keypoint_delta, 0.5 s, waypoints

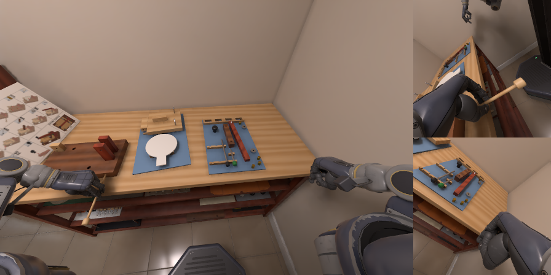R 365 441 224, 0 100 -1, -9 1 100, 0, tips 21 44 80, 17 48 124, 6 44 75, -10 40 66, -22 38 59. L -432 544 220, 14 99 3, -97 15 -18, 4, tips 15 -36 124, 24 -54 126, 6 -56 126, -10 -43 56, -22 -42 51. Base. Camera 574, 0 72 70, 100 0 0

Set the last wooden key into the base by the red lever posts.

R501500500t500499500i500500500m500500499r500499500l500500500 L496500529505499501496500499t501490497i499505498m500504497r500500500l500500500 B500500500
